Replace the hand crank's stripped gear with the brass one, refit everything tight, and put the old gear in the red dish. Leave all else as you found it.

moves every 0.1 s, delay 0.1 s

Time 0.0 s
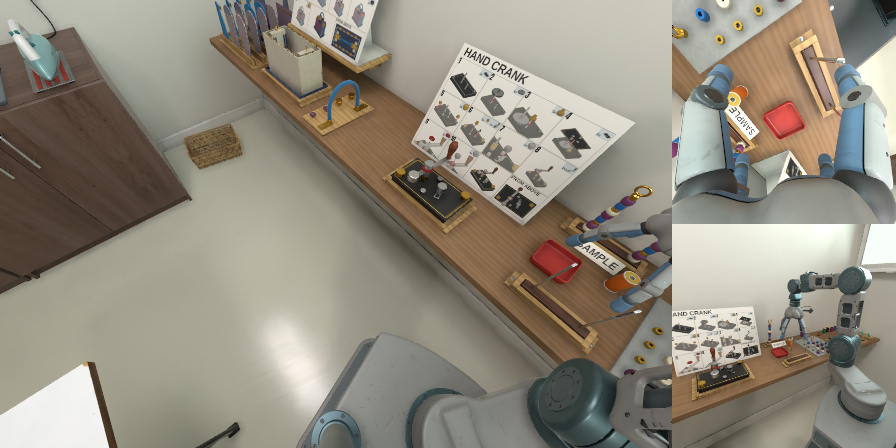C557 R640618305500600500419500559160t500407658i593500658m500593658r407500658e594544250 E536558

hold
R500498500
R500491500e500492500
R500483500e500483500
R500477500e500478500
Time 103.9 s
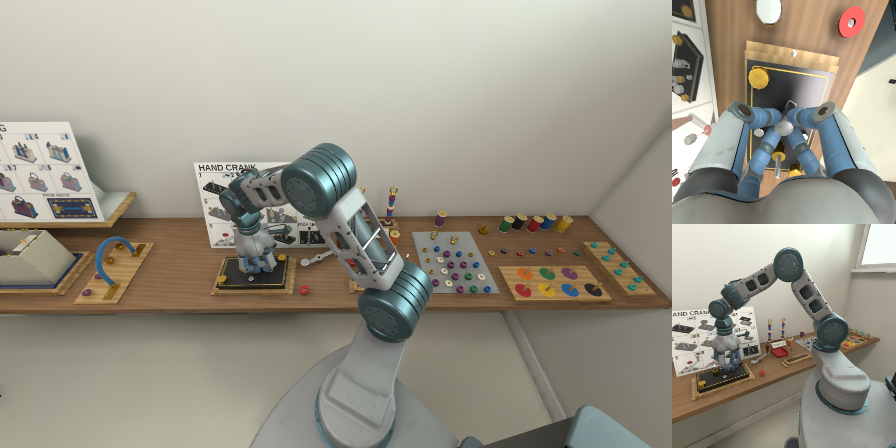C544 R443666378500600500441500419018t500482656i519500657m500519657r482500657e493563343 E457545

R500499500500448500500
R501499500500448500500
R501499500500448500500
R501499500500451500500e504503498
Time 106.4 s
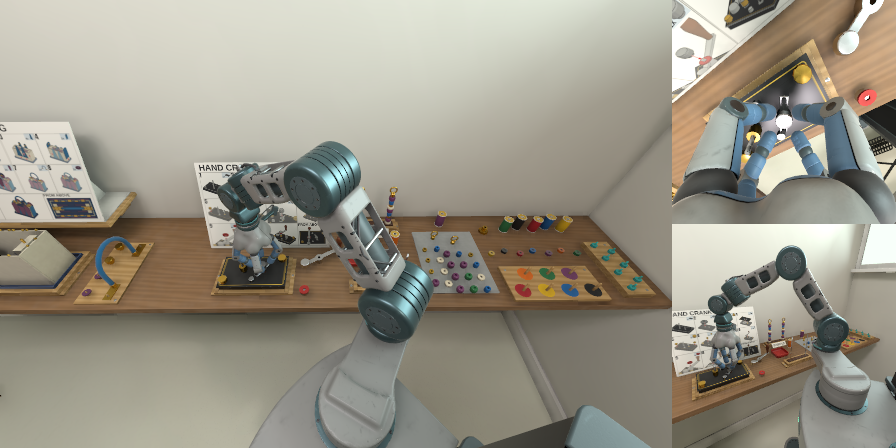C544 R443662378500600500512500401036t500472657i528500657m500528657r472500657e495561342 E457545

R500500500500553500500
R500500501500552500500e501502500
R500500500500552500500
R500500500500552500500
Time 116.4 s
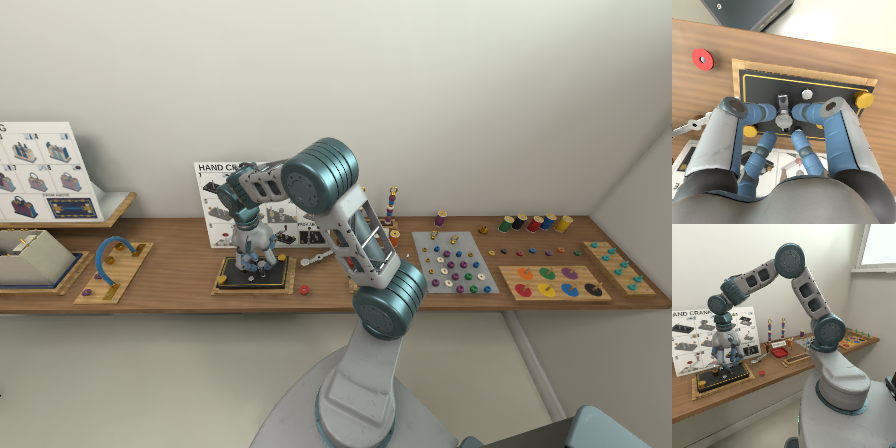C544 R443661378501600500427500568036t500472657i528500657m500528657r472500657e494560343 E457545

R501500500500552501500
R499500500499552500500
R499500500500553500500
R501500500500553500500
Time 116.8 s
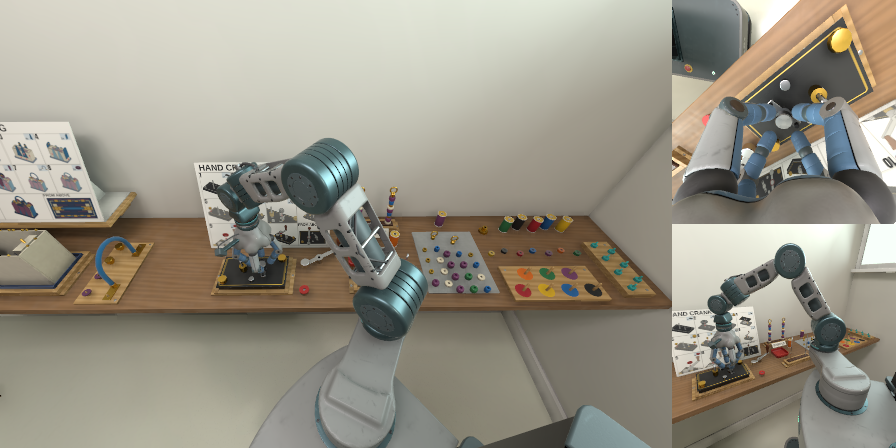C544 R443662378500600500485500599036t500472657i528500657m500528657r472500657e494560343 E457545

R501499500500552501500
R500499500500552500500e501502500
R500500500500552500500
R500500500500552500500
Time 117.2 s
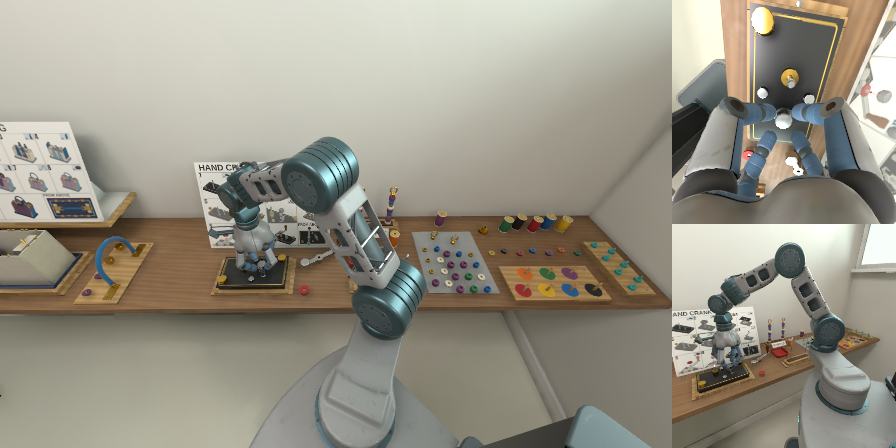C544 R443661378500600500567500574036t500472657i528500657m500528657r472500657e494559343 E457545

R500501500500549500500
R500508500500531500500
R500513500500511500500
R500510500
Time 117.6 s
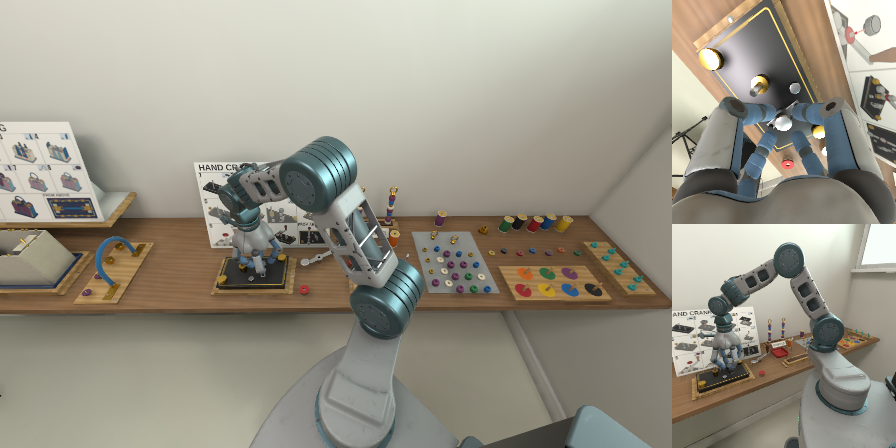C544 R443663378500600500596500527036t500472657i528500657m500528657r472500657e493559343 E457545

hold
hold
Rt500504500i496500500m500496500r504500500
hold
Rt500504500i496500500
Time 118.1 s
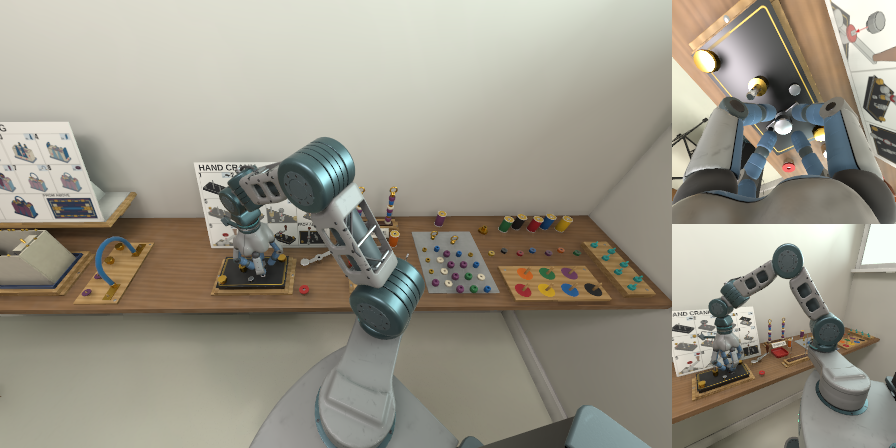C544 R443665379500600500596500527035t500473657i527500657m500527657r473500657e492560344 E457545

Rt500504500i496500500m500496500r504500500
Rt500504501i496500501m500496501
Rt500504501i496500501r503500501
Rt500499500i496500500m500496500r498500501
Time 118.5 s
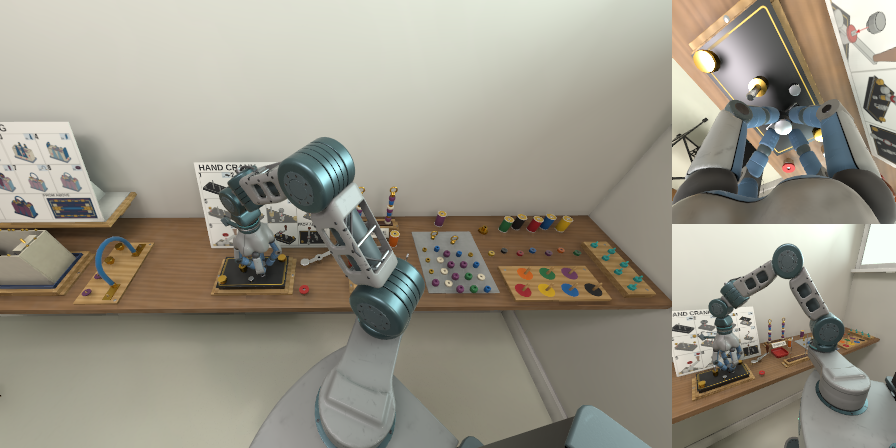C544 R443665379500600500596500527025t500478657i523500657m500523657r477500657e492560344 E457545

Rt500505498i495500498m500493497r505500498
Rt500515492i482500490m500480489r519500490
Rt500523487i470500481m500469480r531500481
R500500499500488500500t500519490i474500485m500473484r526500485
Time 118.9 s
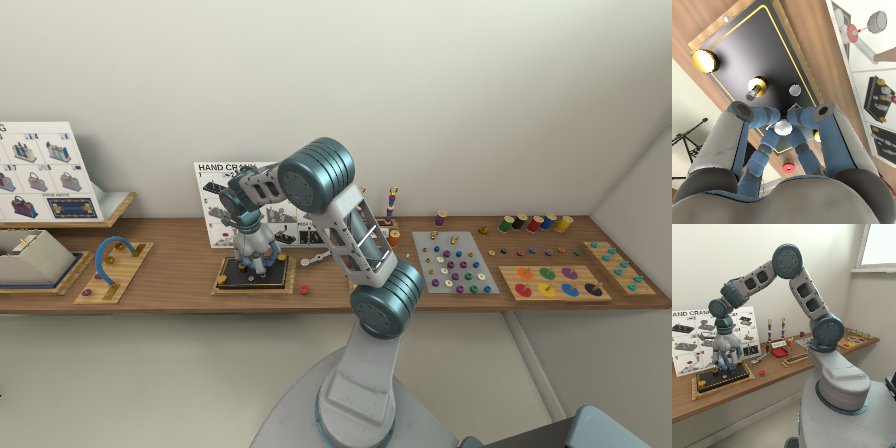C544 R443665379500600500596500527020t500480657i519500657m500520657r479500657e492560344 E457545

R500500499500467500500t500517492i477500487m500476486r523500487
R500500500500452500500t500517491i475500485m500474485r525500486
R500500500500447500500t500520489i472500482m500471482r528500483
R501500500500447500500t500522487i469500479m500468479r531500480e503502499
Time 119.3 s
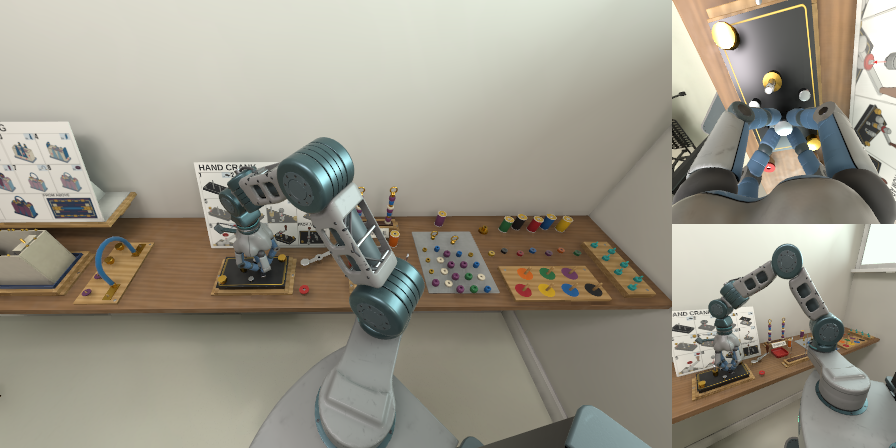C544 R443665378500600500577500563019t500481657i518500656m500519657r480500656e492560344 E457545

R501499500500447500500t500523486i468500478m500467477r532500478
R501499500500447500500
R501499500500447500500r532500479
R501499500500447500500
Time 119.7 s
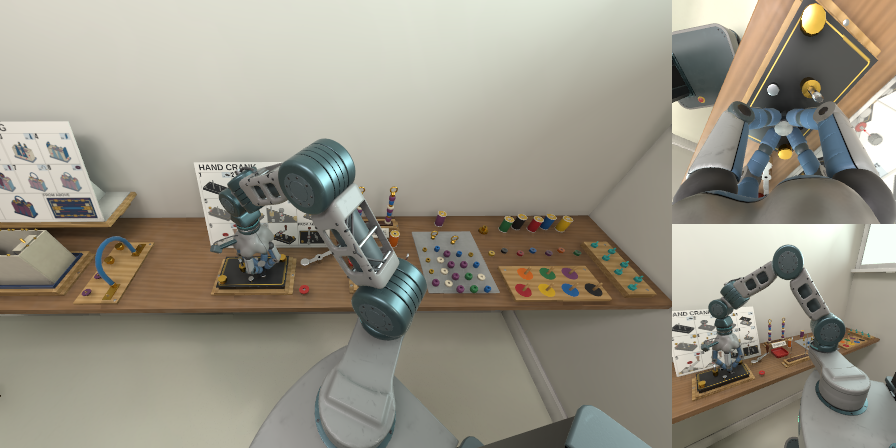C544 R443665378500600500519500598018t500482656i518500656m500519656r480500656e493561343 E457545

R501499501500446500500e503503500
R501499501500446499500
R501499501500447499500
R500499501500447500500
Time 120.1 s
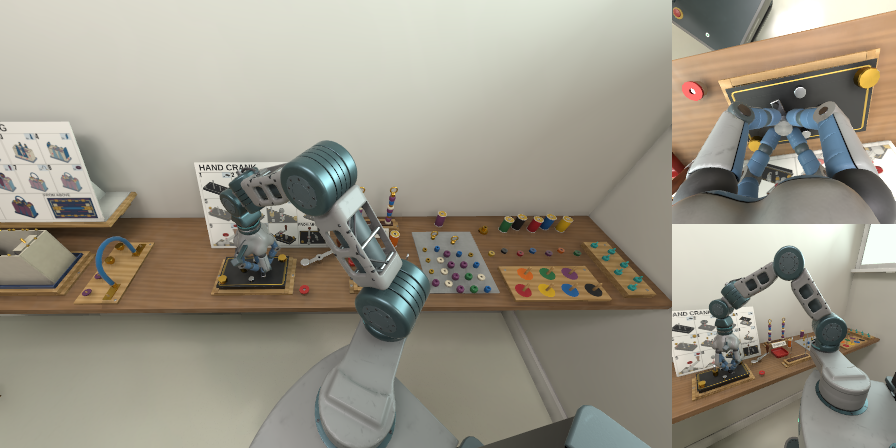C544 R443665378500600500443500582018t500482656i518500656m500519656r481500656e493561343 E457545

R501499501500447500500
R501499501500447500500
R500499501500447500500
R500499501501447500500e501503499
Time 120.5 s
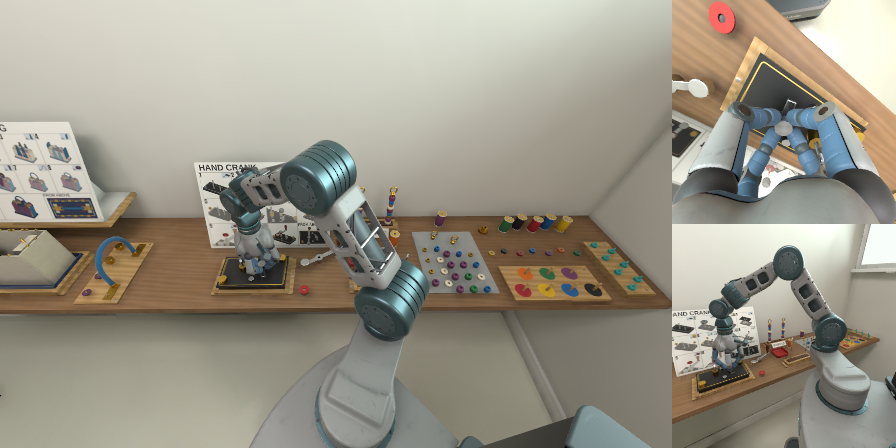C544 R443665378500600500400500508018t500482656i518500656m500519656r481500656e493561344 E457545

R500499501501447500500
R500499501501447500500
R500499501500447500500
R500499501500447500500
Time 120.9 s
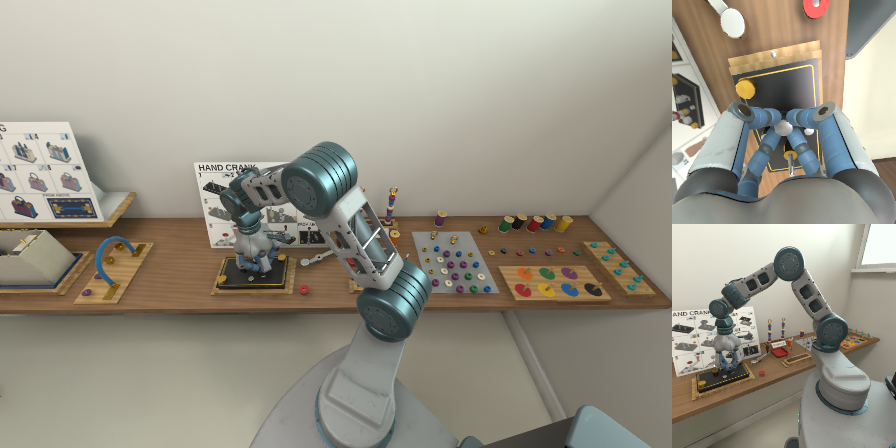C544 R443665378500600500424500435018t500482656i518500656m500519656r481500656e494562343 E457545

R500499501501447500500
R499499501501446500500t500522488e503502497
R499498501501446500500
R500498500500447500500
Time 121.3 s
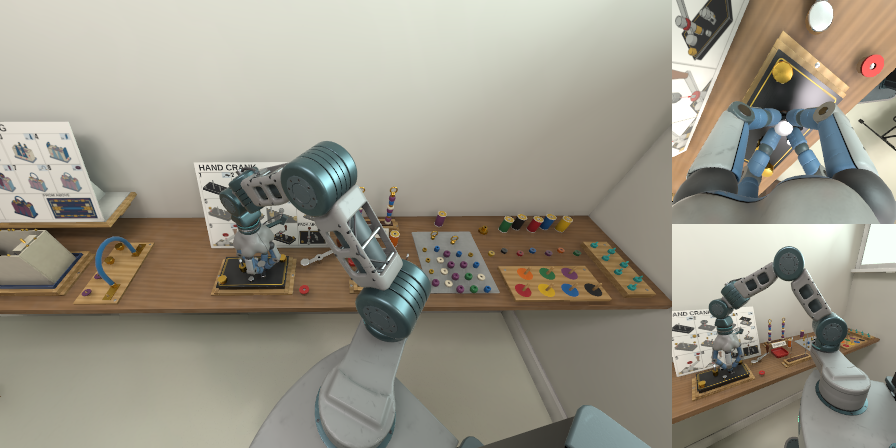C544 R443665378500600500493500400018t500482656i518500656m500519656r481500656e494562343 E457545

R499499500500447500500
R500500500500458500500
R500500500500479500500
hold
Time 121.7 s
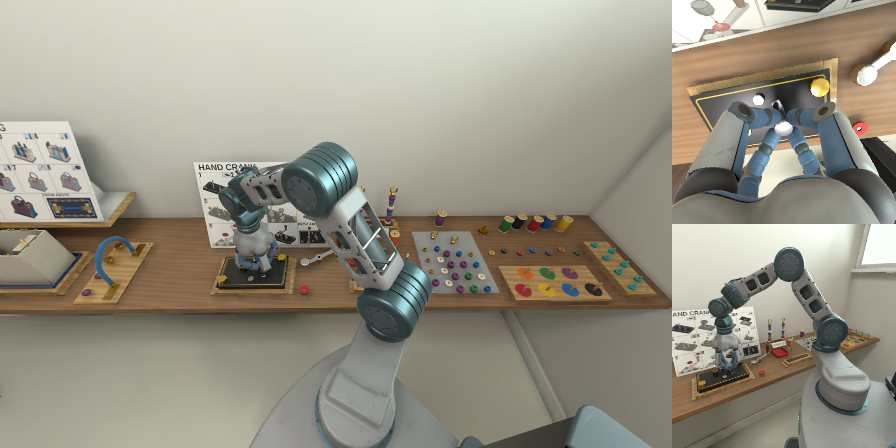C544 R443664378500600500557500418018t500482656i518500656m500519656r481500656e494562343 E457545

hold
hold
hold
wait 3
R501493499500502500500
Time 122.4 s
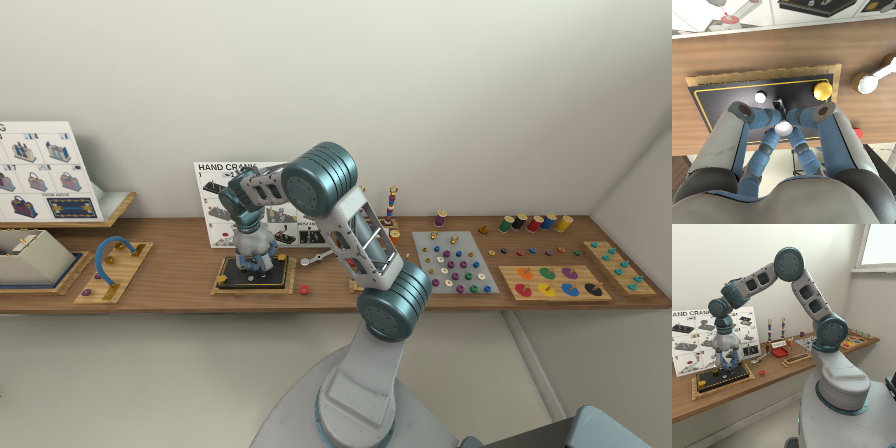C544 R443664378500600500565500424018t500482656i518500656m500519656r481500656e494562343 E457545

R503487499500507500500
R512488496500520500500
R520492494500533500500
R526496493500542500500
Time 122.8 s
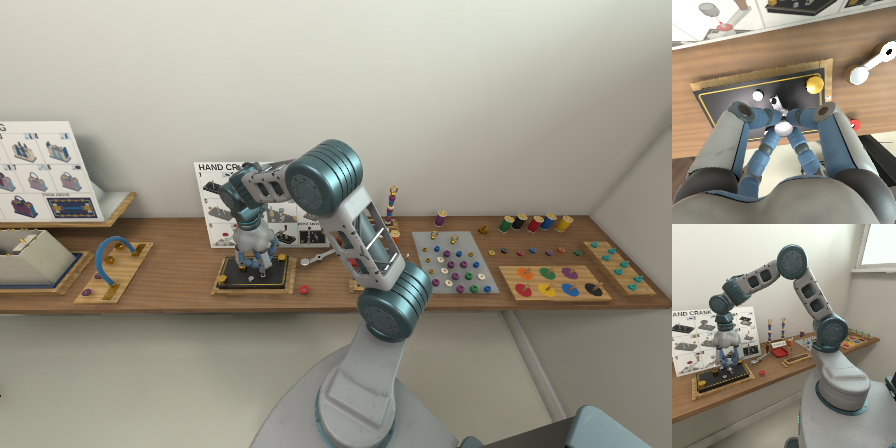C544 R445661378500600500554500416018t500482656i518500656m500519656r481500656e497560342 E457545

R528499492500547500500e524495489
R530501492500549500500e524495488
R530501491500550500500
R529503492499550500500
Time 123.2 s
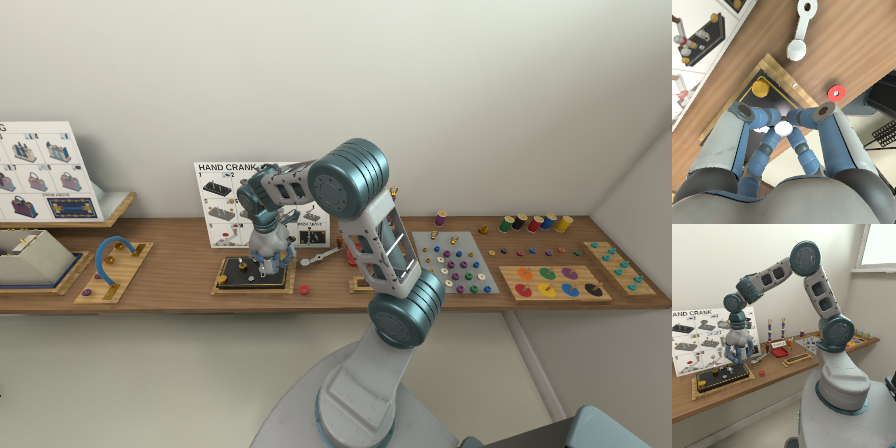C544 R457660374500600501490501401018t500482656i518500656m500519656r481500656e506557337 E457545

R529504492499549500500
R529505492500549500500
R529506491500550500500t500521488i467500477
R530507491499550500500
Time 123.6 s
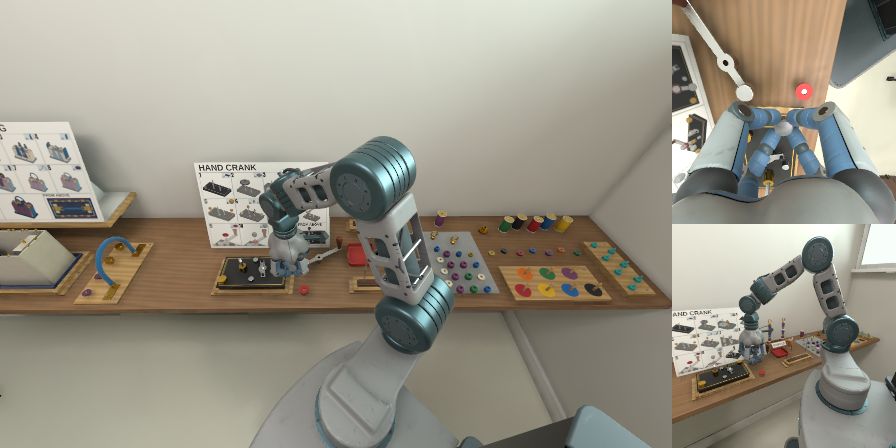C544 R469662371500600501425500433018t500482656i518500656m500519656r481500656e514554333 E457545

R530507492499549500500
R529509492499549500500e515499492
R529511492500549500500e514500492
R530515491499549499500e513502492
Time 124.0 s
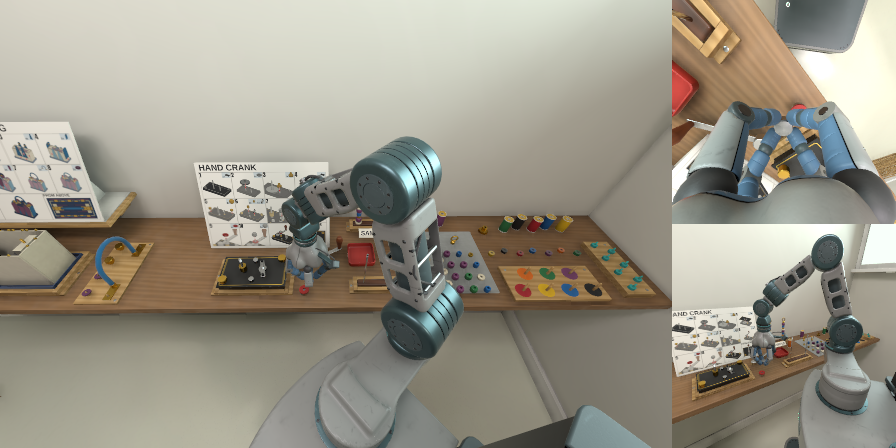C544 R482665367499600500400499501018t500482656i518500656m500519656r481500656e521552329 E457545

R528517492499547500500e509502498
R521520494500537500500e503504502
R514521496500524500500
R508517497500512500500
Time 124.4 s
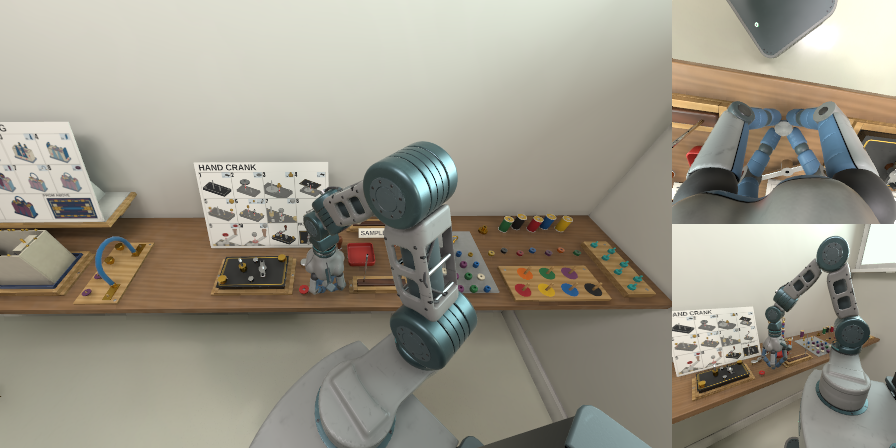C544 R493673364500600500422500562018t500482656i518500656m500519656r481500656e525553327 E457545

R503511499500504500500
R499506501
hold
hold
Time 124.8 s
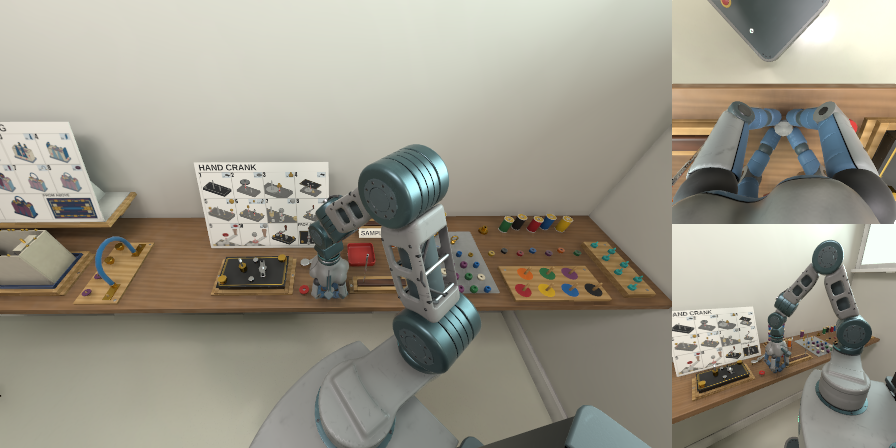C544 R496678363500600500429500570018t500482656i518500656m500519656r481500656e523555330 E457545

hold
Rt500516492i474500484m500474485r525500485
Rt500506498i491500496m500491496r509500496
Rt500499500i501500500m500501500r499500500
Rt500497500i503500500m500503500r497500500
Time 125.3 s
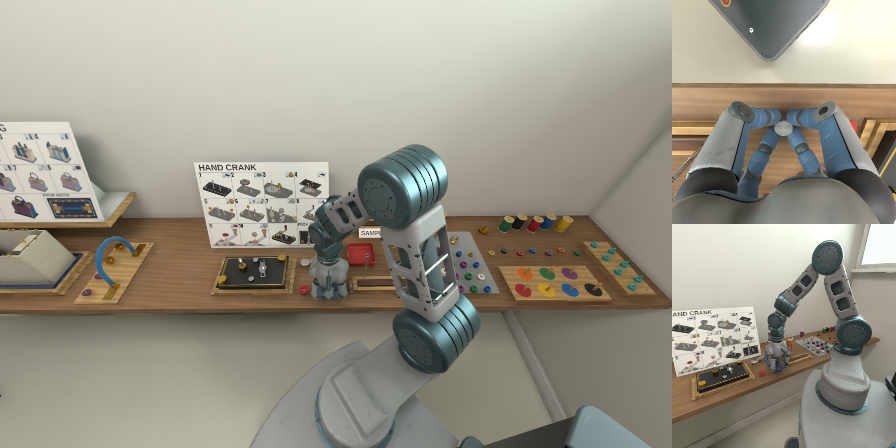C544 R495678363500600500429500570020t500481657i519500657m500520657r480500656e523555330 E457545

Rt500495499i504500499m500504499r496500499
Rt500493500i507500500m500506500r493500500
Ri507500501r494500501
Rm500504501r497500501
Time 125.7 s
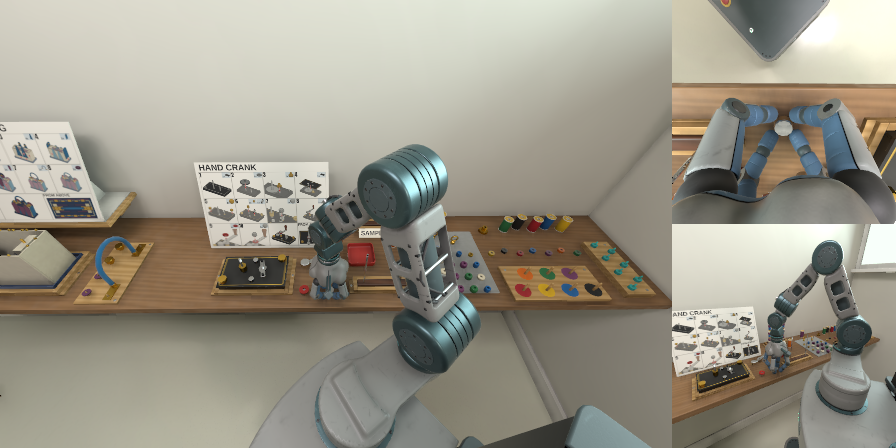C544 R495678363500600500429500570032t500474657i525500656m500525657r474500656e523555330 E457545

hold
hold
R500489500
R500477500
R497467501
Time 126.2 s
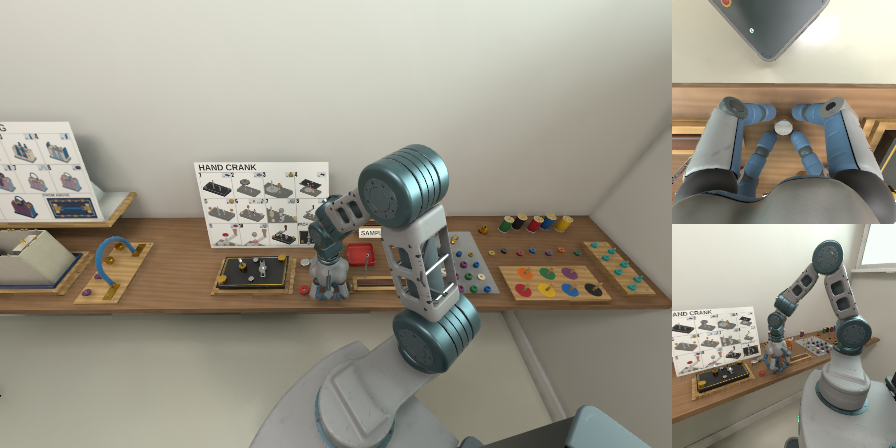C544 R495677363500600500429500570036t500472657i528500657m500528657r472500657e524555329 E457545

R491463503
R479464506
R469467508
R459472511
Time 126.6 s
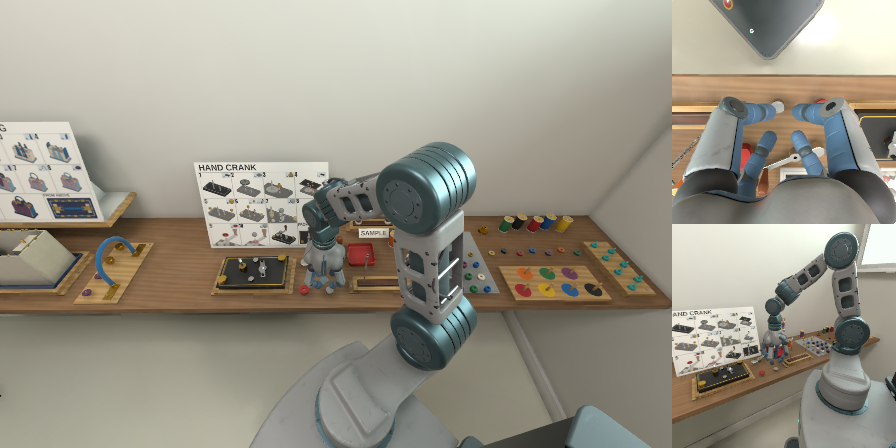C544 R491662365500600500429499570036t500472657i528500657m500528657r472500657e528550323 E457545

R453476513
R450482514
R448487515
R448490515
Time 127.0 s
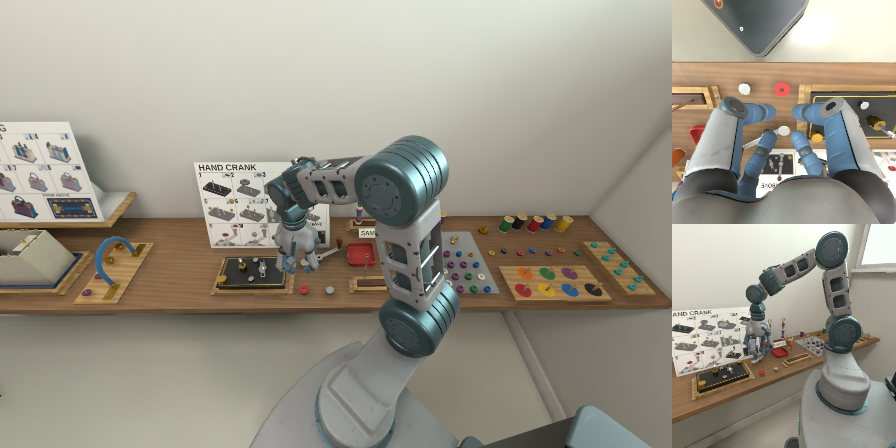C544 R472651370500600500429500570036t500472657i528500657m500528657r472500657e520551328 E457545

R450493514
R456495512e469511516
R463497510e474512513
R473498507
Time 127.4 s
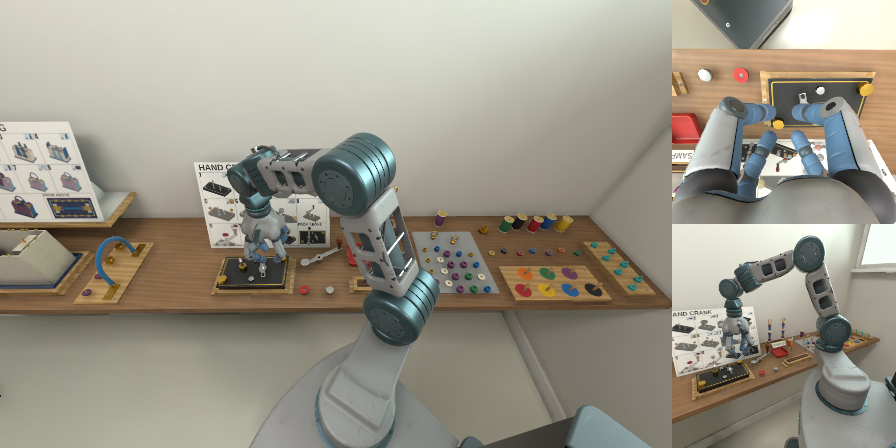C544 R452648376500600499429501570036t500472657i528500657m500528657r472500657e505555337 E457545

R481500505
R490500503
hold
hold
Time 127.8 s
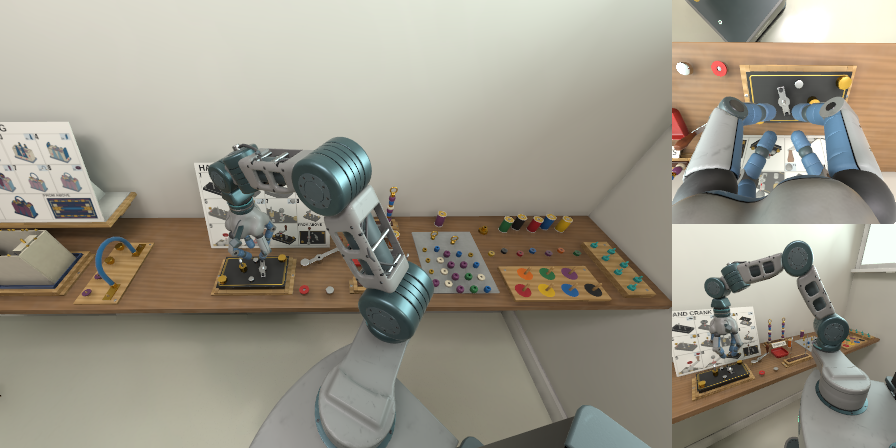C544 R443647378500600500429501570036t500472657i528500657m500528657r472500657e499558340 E457545

hold
hold
hold
hold
R500508500500517500500
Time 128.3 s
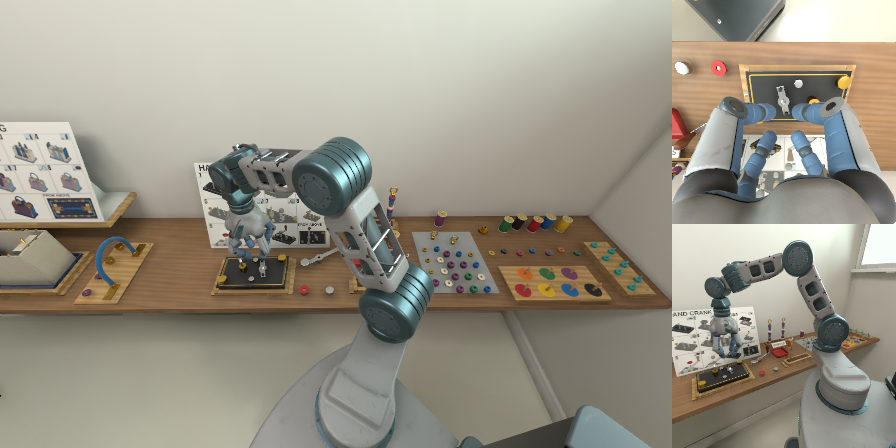C544 R443647378500600500429500570036t500472657i528500657m500528657r472500657e499558340 E457545

R500515500500535500500
R500515500500544500500
R500512500500548500500
R500511499500550500500
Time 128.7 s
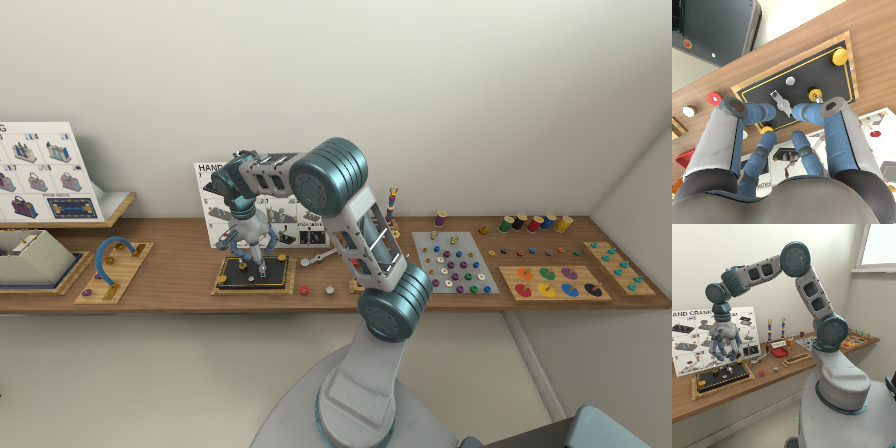C544 R443653378500600500472500596036t500472657i528500657m500528657r472500657e497559341 E457545

R501512499500549500500e499504501
R500516500500545500500e498506502
R500522500500539500500e495508504
R499526500500523500500
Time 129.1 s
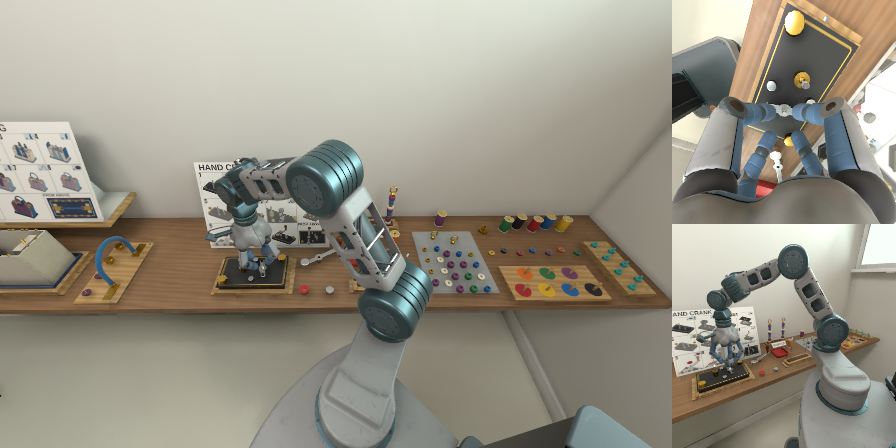C544 R443659378500600500540500592036t500472657i528500657m500528657r472500657e496560342 E457545

R500526500
R501521500501501501500
R501515500
R501507500
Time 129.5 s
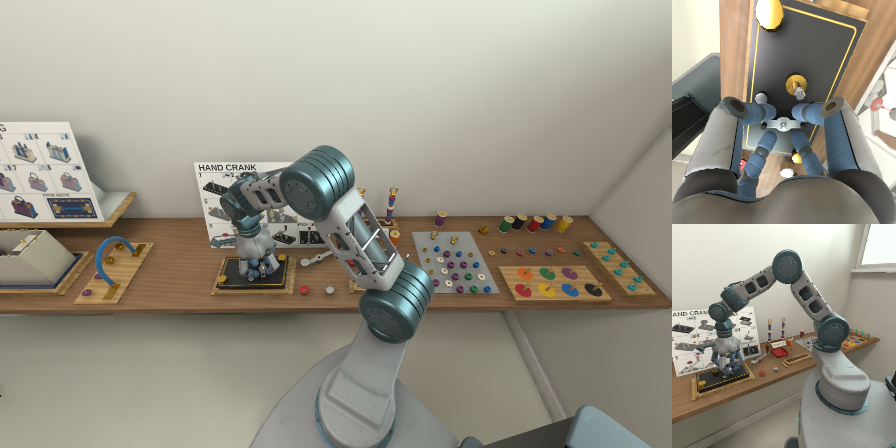C544 R443669378500600500552500585036t500472657i528500657m500528657r472500657e493564344 E457545

hold
hold
Rt500504500i495500500m500495500r503500500
hold
Rt500504500i495500500m500495500r504500500
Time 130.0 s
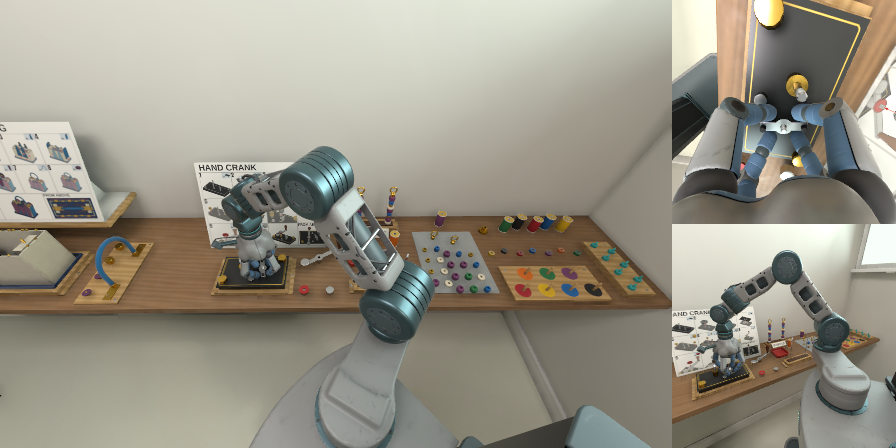C544 R443670378500600500552500585034t500473657i527500657m500527657r473500657e492564344 E457545

Rt500504500i495500500m500495500r504500500
Rt500504500i495500500m500495500
Rt500504501i499500500m500499500r504500501
Rt500499500i499500499m500498499r499500500
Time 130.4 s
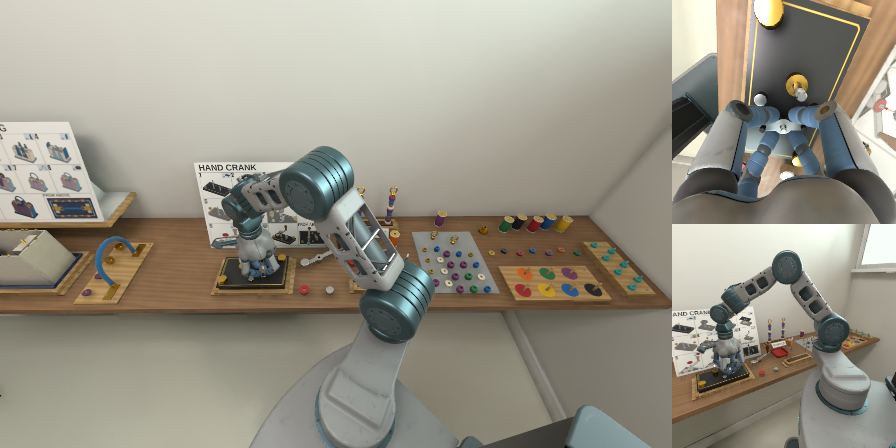C544 R443670378500600500552500585024t500478657i522500658m500522658r477500657e492564344 E457545

Rt500505497i490500495m500490495r508500496
Rt500510494i481500491m500481491r516500492
Rt500514493i477500488m500476488r521500489
hold
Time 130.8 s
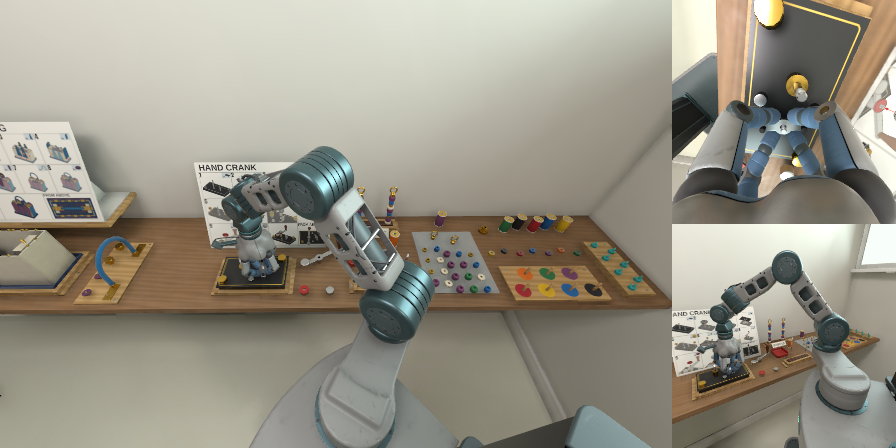C544 R443670378500600500552500585020t500480656i519500657m500520657r480500656e492564344 E457545

Rm500478488
hold
hold
R500489500
R500479500
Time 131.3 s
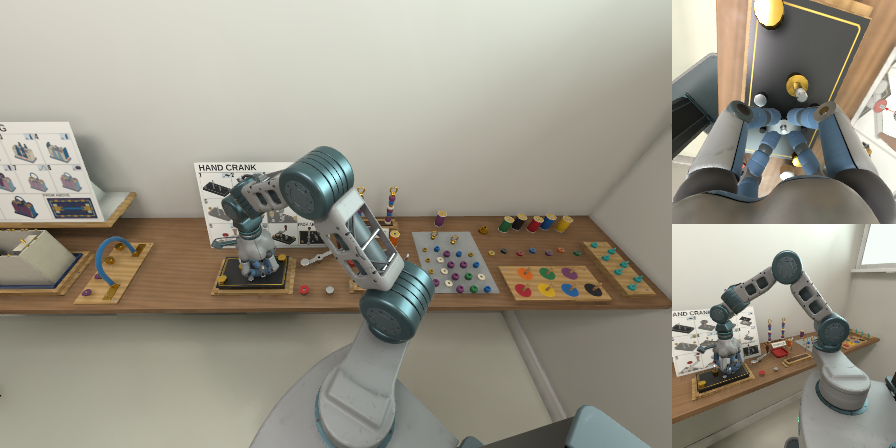C544 R443670378500600500552500585019t500481656i519500657m500519657r480500656e492564344 E457545

R502477499500498500500
R508482498499494500500
R519488495499487499500
R531493491500478500500
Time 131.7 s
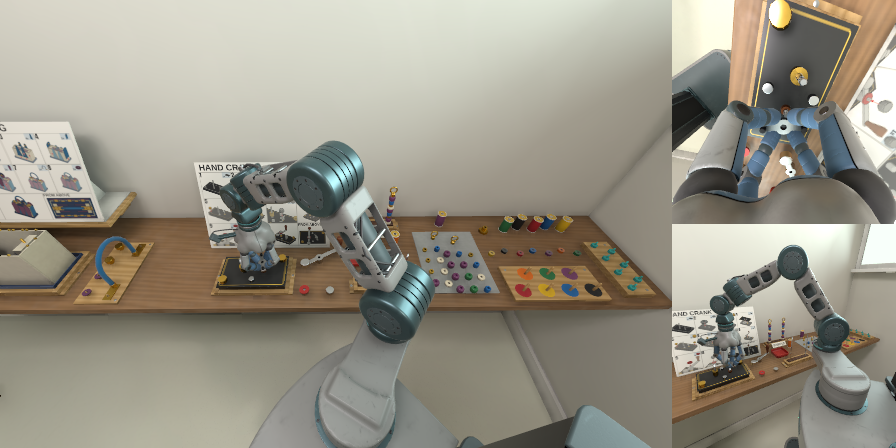C544 R445661378500600500546500589019t500481656i519500657m500519657r480500656e496561342 E457545

R541497488500470500500
R549499486500465500500
R552501486500462500500
R553503485500461499500
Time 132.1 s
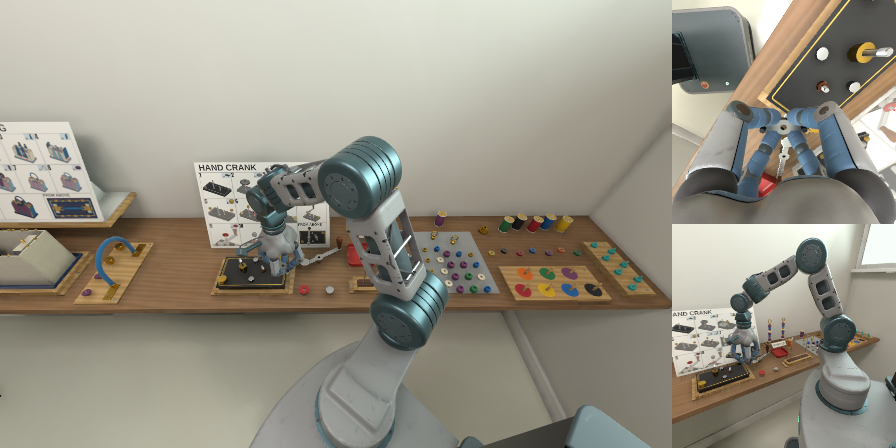C544 R464660372499600500502500600019t500481656i519500657m500519657r480500656e509555335 E457545

R552505485500462499500
R550505486499464499500
R544505487499468499500
R536506490500473499500
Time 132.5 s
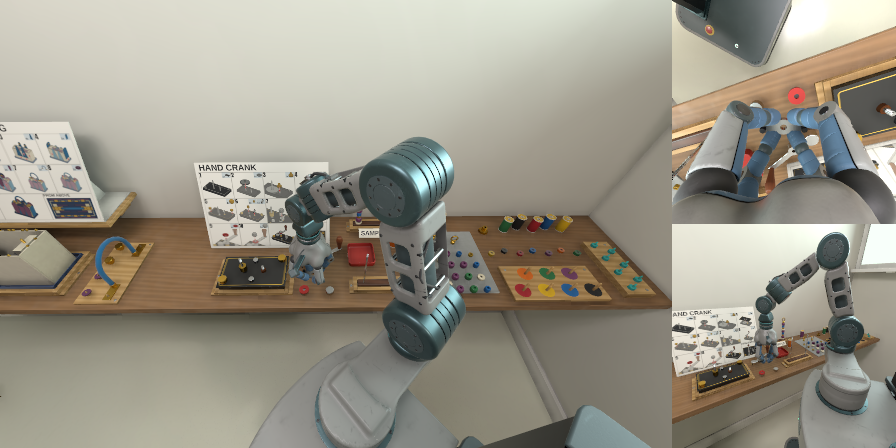C544 R485662366499600500450500586019t500481656i519500657m500519657r480500656e523551327 E457545

R525506493500481499500
R517505496499488499500
R508503498499494500500
R502501499500498500500
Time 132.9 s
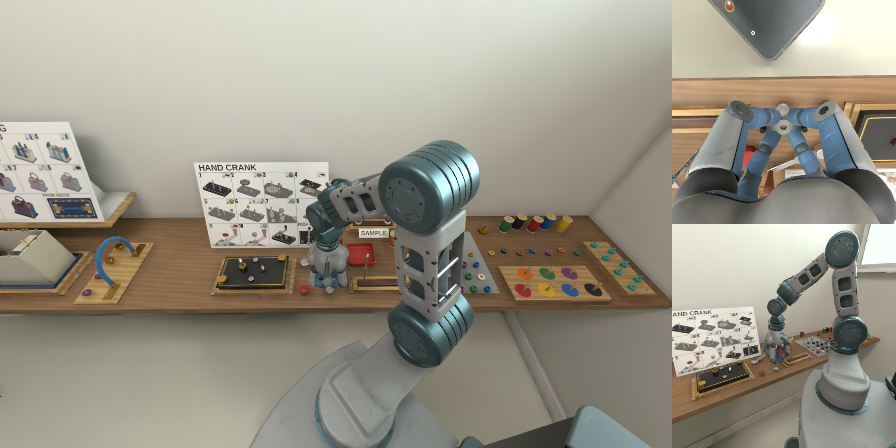C544 R495664363500600500429500571019t500481656i519500657m500519657r480500656e529550323 E457545

R500499500
Rm501478487
hold
R500500500
hold
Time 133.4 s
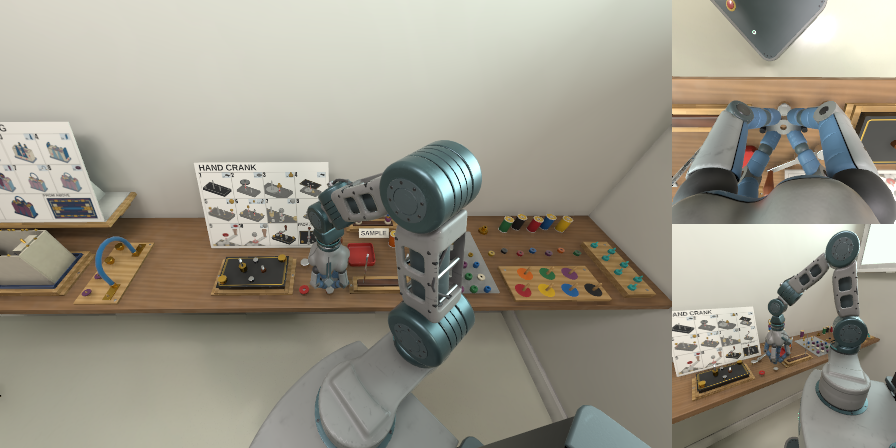C544 R496664363500600500429500570019t500481656i519500657m500519657r480500656e530550323 E457545

hold
R499509500e497505502
R499519501
R500522500
R499520501
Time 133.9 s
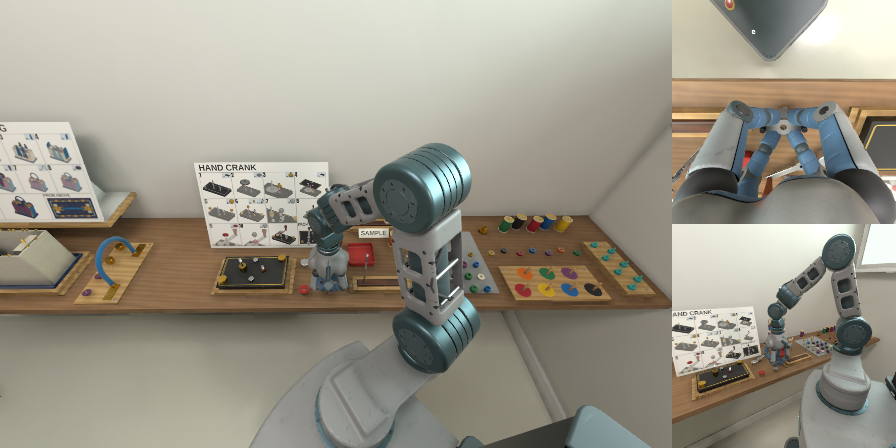C544 R495669363500600500429500570019t500481656i519500657m500519657r480500656e528552325 E457545

R500516500m501478488
R500511500m501478488
R500505500t500512494m501478487
Rm501478487
